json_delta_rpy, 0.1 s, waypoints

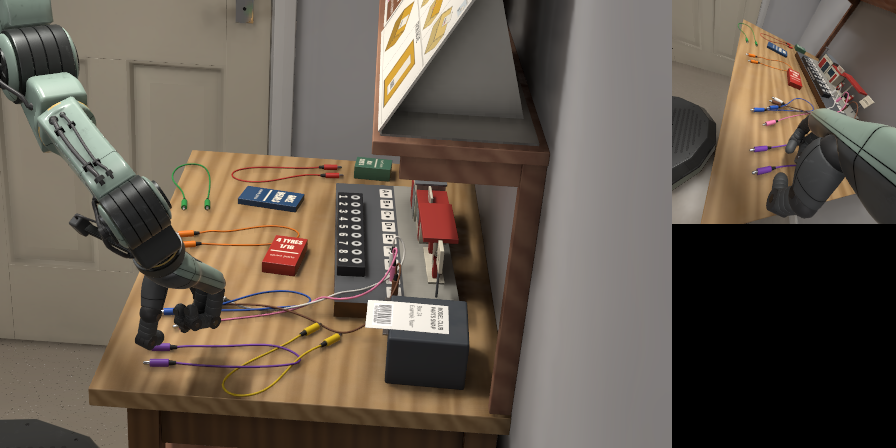R 365 -403 46, -12 -3 -99, 65 75 -10, 22, tips 22 28 129, 22 85 131, 8 53 90, -13 49 80. Camera 402 -1720 866, 12 89 -44, 99 -11 5

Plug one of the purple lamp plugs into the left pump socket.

{"arm": {"position": {"x": -1.8, "y": 1.1, "z": -8.1}, "rotation": {"roll": -0.1, "pitch": 0.0, "yaw": 0.0}, "grip": 0.18, "thumb": {"thumb_x": 0.0, "thumb_y": 1.0, "thumb_z": 0.0}, "index": {"index_x": 0.0, "index_y": -2.0, "index_z": 0.0}, "middle": {"middle_x": 0.0, "middle_y": 0.0, "middle_z": 0.1}, "ring": {"ring_x": 0.0, "ring_y": 0.0, "ring_z": 0.1}}}
